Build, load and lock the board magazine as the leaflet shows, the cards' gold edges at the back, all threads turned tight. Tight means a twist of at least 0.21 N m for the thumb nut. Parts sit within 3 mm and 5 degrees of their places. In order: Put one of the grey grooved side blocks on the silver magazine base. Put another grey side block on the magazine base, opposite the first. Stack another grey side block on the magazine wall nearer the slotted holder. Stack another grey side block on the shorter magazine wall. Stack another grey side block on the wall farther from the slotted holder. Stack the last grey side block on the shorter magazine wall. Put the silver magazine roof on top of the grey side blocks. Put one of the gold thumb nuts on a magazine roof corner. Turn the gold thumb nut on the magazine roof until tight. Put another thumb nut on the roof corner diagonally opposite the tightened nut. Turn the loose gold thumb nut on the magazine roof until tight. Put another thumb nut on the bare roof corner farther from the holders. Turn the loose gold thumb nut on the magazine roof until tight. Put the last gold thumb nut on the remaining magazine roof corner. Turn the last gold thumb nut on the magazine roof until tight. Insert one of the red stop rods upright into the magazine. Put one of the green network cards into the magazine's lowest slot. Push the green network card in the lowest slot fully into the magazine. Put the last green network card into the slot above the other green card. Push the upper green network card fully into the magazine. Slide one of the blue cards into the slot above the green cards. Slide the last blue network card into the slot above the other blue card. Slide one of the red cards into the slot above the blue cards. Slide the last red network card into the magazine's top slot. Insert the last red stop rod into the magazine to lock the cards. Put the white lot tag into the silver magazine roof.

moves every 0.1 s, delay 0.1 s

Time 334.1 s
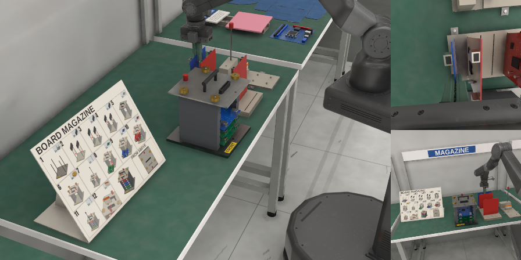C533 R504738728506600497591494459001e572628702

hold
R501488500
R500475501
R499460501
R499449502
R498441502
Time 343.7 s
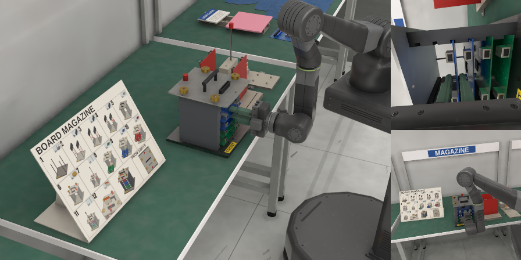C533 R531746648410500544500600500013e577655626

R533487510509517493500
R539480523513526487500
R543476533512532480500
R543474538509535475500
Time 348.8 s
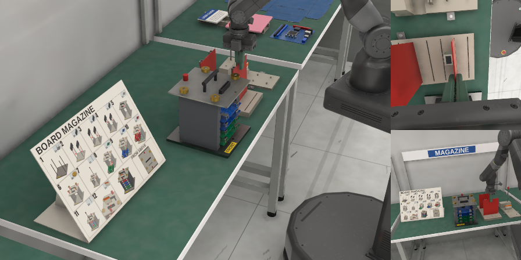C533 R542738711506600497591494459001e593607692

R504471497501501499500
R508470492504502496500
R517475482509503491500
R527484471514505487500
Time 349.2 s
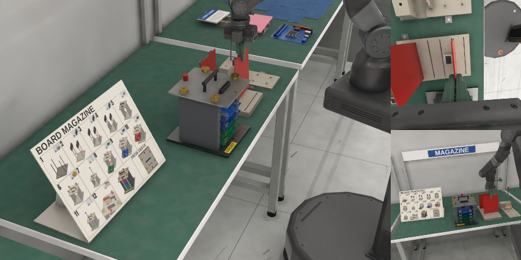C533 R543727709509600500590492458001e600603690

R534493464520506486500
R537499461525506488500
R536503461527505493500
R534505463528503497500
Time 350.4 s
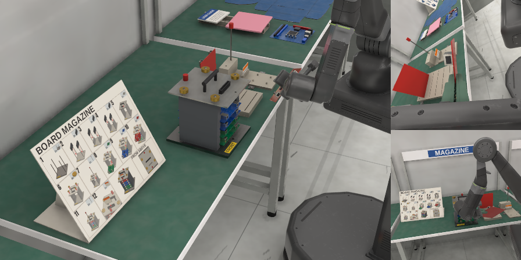C533 R578729661497543590578558475001e610619626

R504510458507470536500
R500511457500466537500
R495511461493464533500
R488511467488464527500
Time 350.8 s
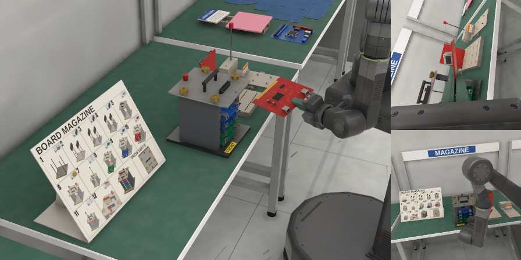C533 R581734642441513580537592512001e628636602

R479509478487470519500
R473507490488477512500
R474504501492487506500
R479501508496495502500
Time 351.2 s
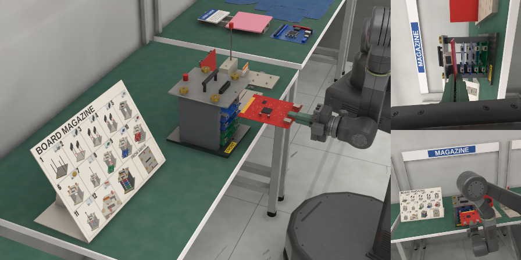C533 R573738630409500542502600503001e625648596

R488499507
hold
hold
hold
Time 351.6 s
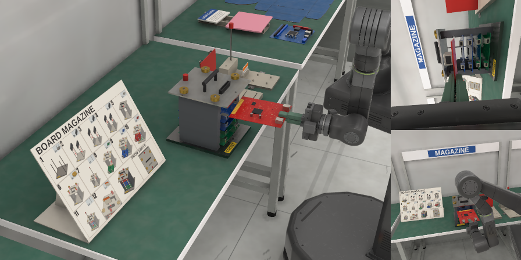C533 R567738632408500538500600500001e617649599

R499499502
hold
hold
hold
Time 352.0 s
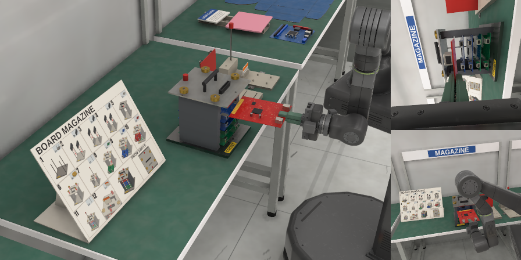C533 R567738632408500538500600500001e617649599

hold
hold
R499499503
R498499503
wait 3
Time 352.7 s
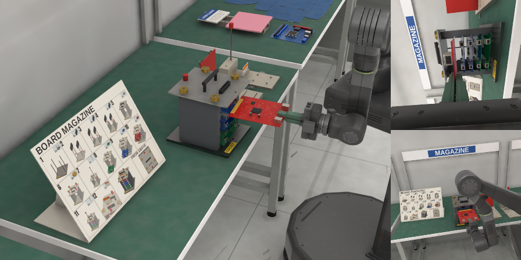C533 R567738632408500538500600500001e616648599

R495500504500499501500
R491500507
R490500508
R492499506
R495499506
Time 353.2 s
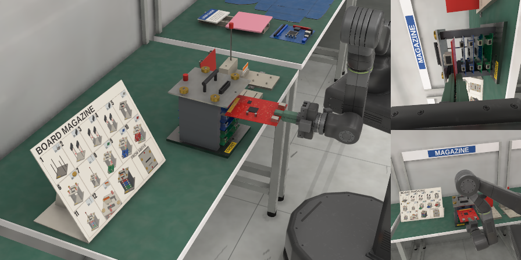C533 R564738634407500538499600500001e611649601

R497499508
R495499507
R492499505500501500500
R490499501500504500500
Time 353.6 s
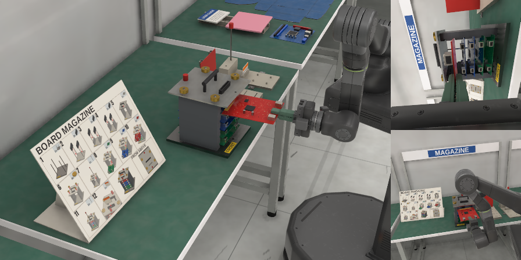C533 R561738637407500537499600500001e607649604

R489500497500507500500
R493500497
R498499500500502500500
hold
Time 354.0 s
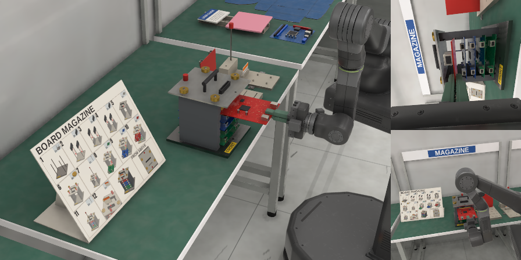C533 R557738636410500543500600500001e605648605

R500499501
R500500501500500501500
hold
R500499501
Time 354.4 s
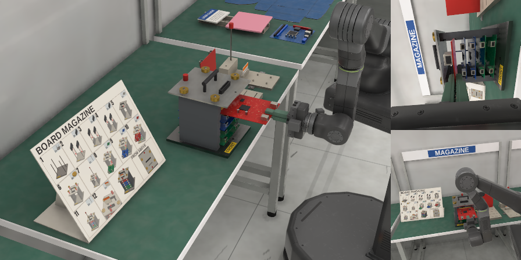C533 R557738636410500544500600500001e605648605

hold
hold
R492499504
R482499508500501501500
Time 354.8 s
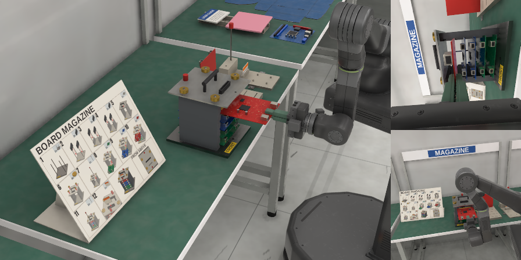C533 R557738636410500544500600500001e605648605

R471500514
R464499519
R460499522500500500500
R460499522
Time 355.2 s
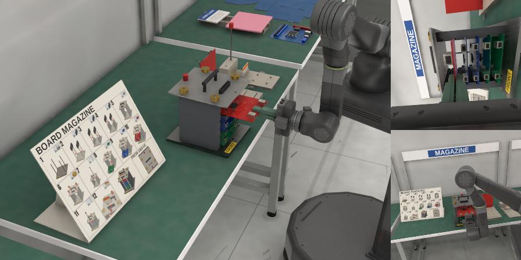C533 R545738641411500545499600500001e592648614

R466499519
R474499514
R482499510
R488499507500500500512
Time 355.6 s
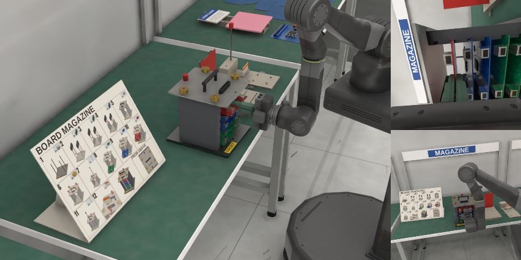C533 R530738649411500545500600500001e579648629

R495499504
R499499501
hold
hold
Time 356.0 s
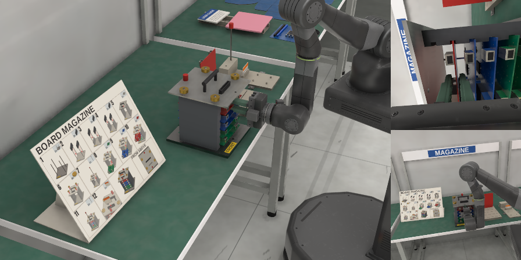C533 R526738651411500545500600500013e577648632

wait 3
R502500500
hold
R501499500
hold
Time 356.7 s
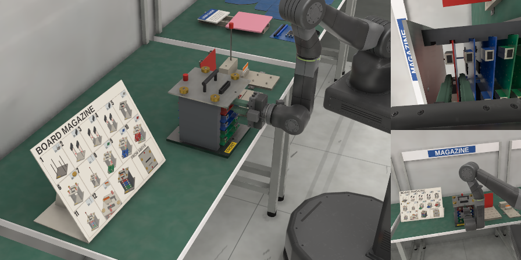C533 R527738650411500545500600500013e577648631

hold
R510500496
R521499491
R532498487501502500500
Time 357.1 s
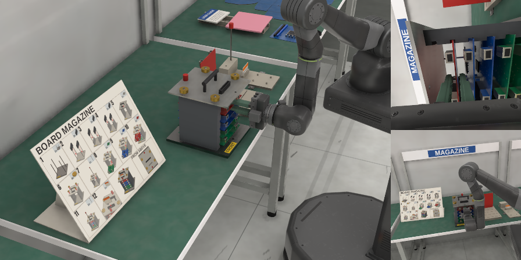C533 R530738649411500545500600500013e578648630

R539495488503505499513
R539489497507513496500
R535481510510521492500
R528475525511529486500
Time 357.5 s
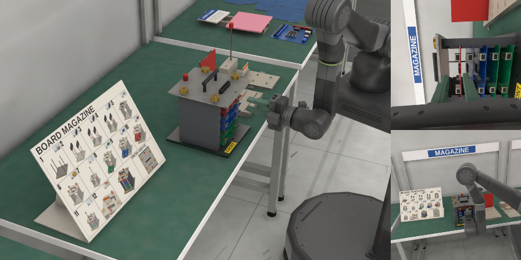C533 R545735646417500556505600508026e592646617

R522470536511536480500
R514470544506538474500
R507472548500538470500
R500478551492535467500
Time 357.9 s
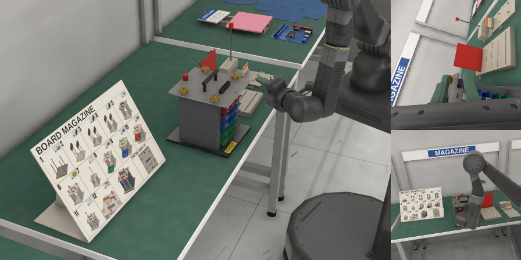C533 R554722662458512590542590508026e601631621

R493484550484531467500
R486490549477524470500
R480496546472519473500
R476500544468513478500
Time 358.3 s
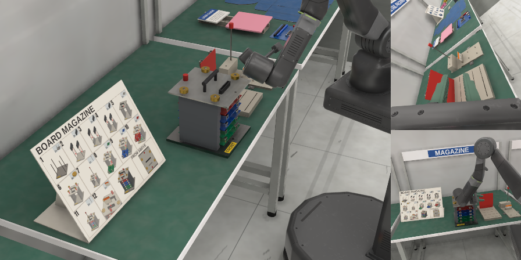C533 R550716683512545589574556462026e594617646

R471503542466507484500
R468505541464502490500
R465507540463498495500
R463508540464493501500
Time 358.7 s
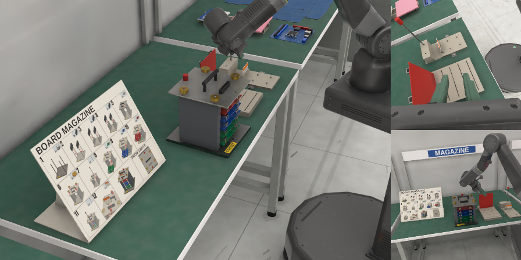C533 R536718701533579552577510437026e588613669

R462508539466490507500
R463507537469488512500
R466506533474488514500
R475504525482490513500
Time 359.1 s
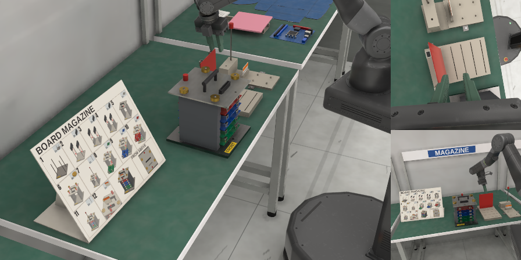C533 R519722718518598511586490450026e584614690

R484503516489493510500
R493501507495496506500
R499500502
hold
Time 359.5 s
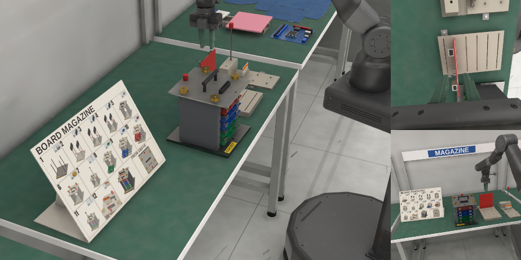C533 R512723724505600497591494459026e583616699

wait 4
R502499499
hold
hold
hold
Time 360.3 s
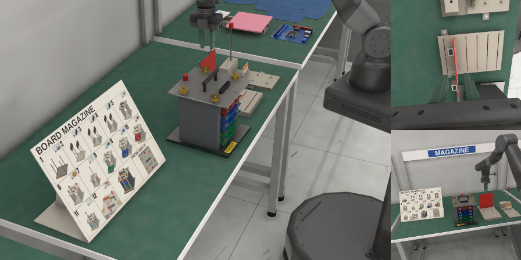C533 R512723724505600498591494459026e583616699

R502507500
R503516500
R503523500
R503524500
R503521500
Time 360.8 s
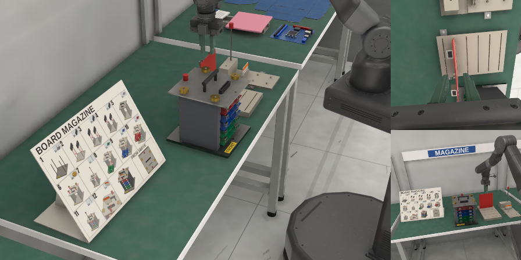C533 R513730724505600498591494459026e581618699

R503517500
R502509500
hold
hold
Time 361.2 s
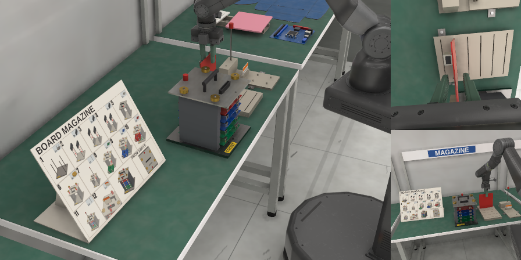C533 R513738724505600498591494459026e578621699

R501499500500500500474
hold
hold
hold
hold
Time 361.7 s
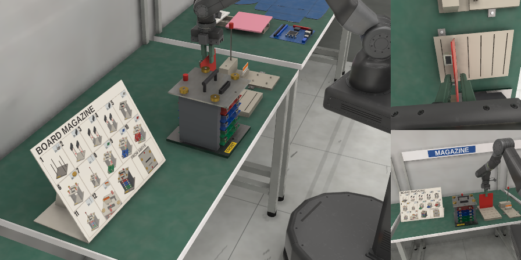C533 R513738724506600498591494459005e578621699

hold
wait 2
R501489500
R501479500
R506473497501501498500
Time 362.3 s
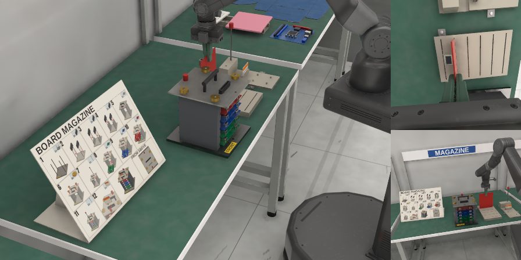C533 R513735724506600498591494459001e578620699

R512473492504502496500
R525478482509504492500
R539483472513506488500
R548488466517507487500
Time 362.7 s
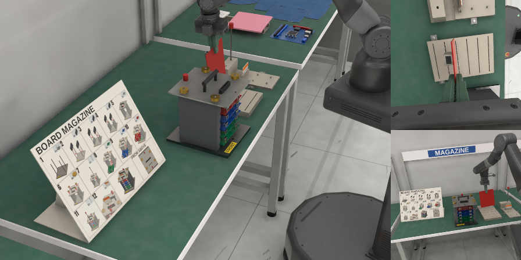C533 R521725718515599507588490454001e584615695

R551492463521507488500
R552496463524506492500
R551498463525505495500
R549498463526503498500
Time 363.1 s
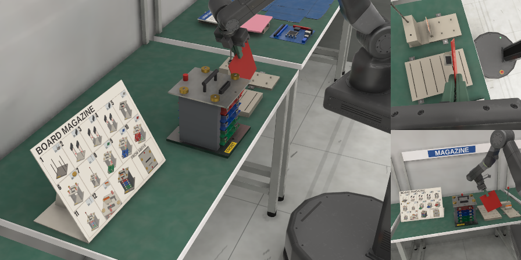C533 R543722702531588536582495443001e592609679

R546499464527501502500
R543500463527499506500
R540500463527497509500
R535501463526494513500
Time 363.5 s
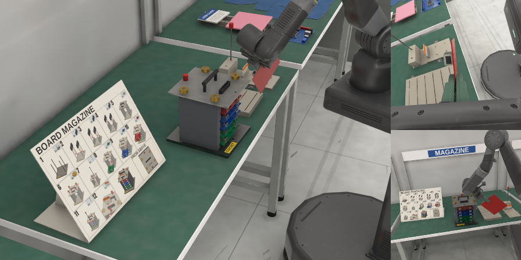C533 R562722685526568569581523446001e599608660

R531502462524491517500
R527503461522488521500
R524503460520484524500
R520505457516480528500
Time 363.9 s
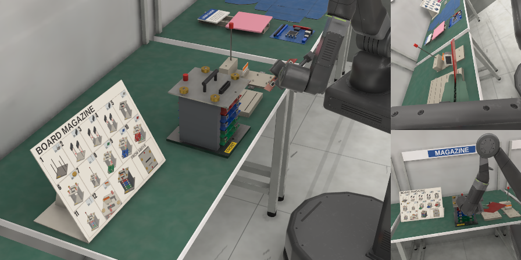C533 R575723668497541591575562475001e607614636

R515506454511475531500
R510508451505470533500
R505509448499465534500
R498510452492463530500
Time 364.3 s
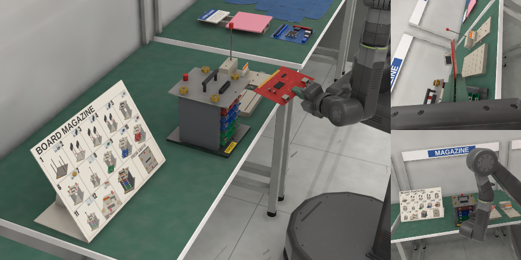C533 R581726646445514582538592510001e625627611

R490510460488464523500
R478508476488471516500
R471506490489479509500
R471504502493488504500
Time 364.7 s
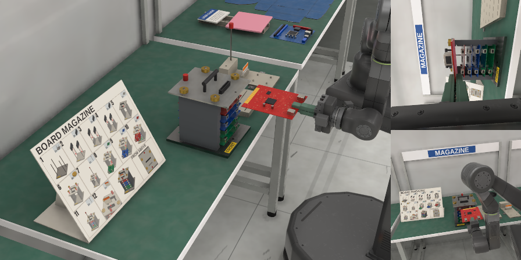C533 R575730631410500545502600504001e631639600

R477501508
R487500507499499501500
hold
hold
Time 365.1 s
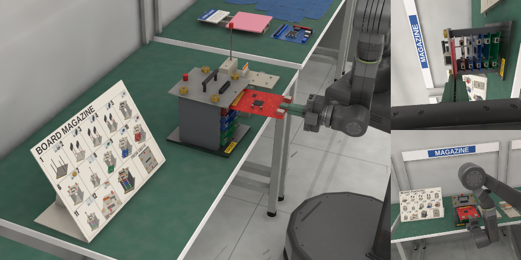C533 R568731632407500537500600500001e619641603

hold
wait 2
R499499502
R498499503
hold
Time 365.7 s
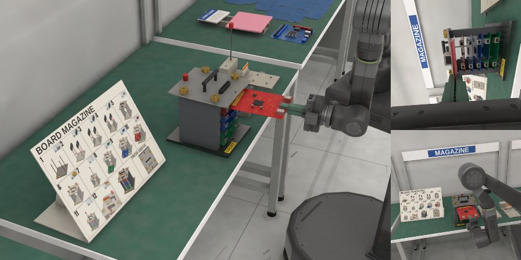C533 R568730632407500537500600500001e618641603

R499500502
hold
hold
R499499502
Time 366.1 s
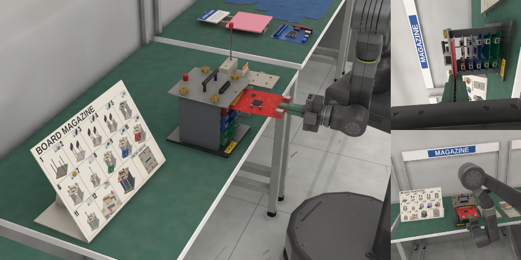C533 R567731632407500538500600500001e618641603

R494499504
R490499507501501500500
R489499507
R492499506
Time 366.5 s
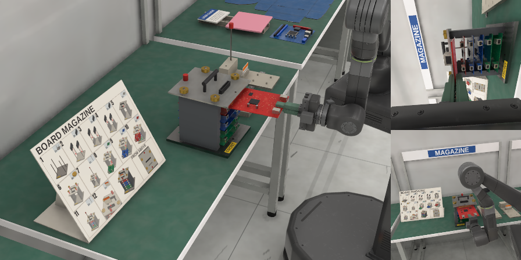C533 R564730634408500538500600500001e614641605

R495500507
R497500508
R495499507
R493499506
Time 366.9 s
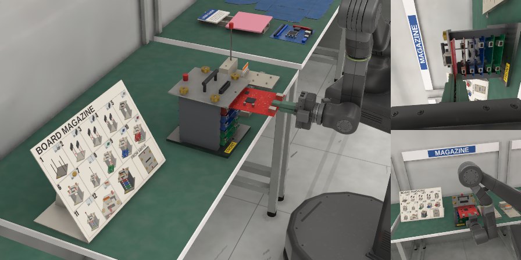C533 R562731636407500538500600501001e610641607

R490499502500505501500
R489499498500508501500
R493499498
R498499500500502500500
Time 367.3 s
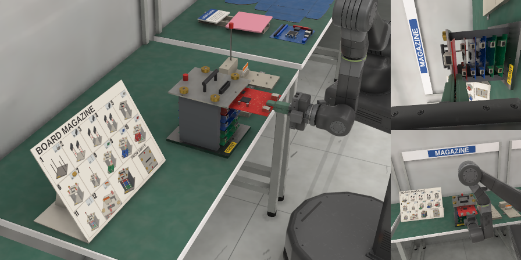C533 R557730636410500543500600500001e607640609

hold
hold
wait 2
R493500504500501501500
R485500507
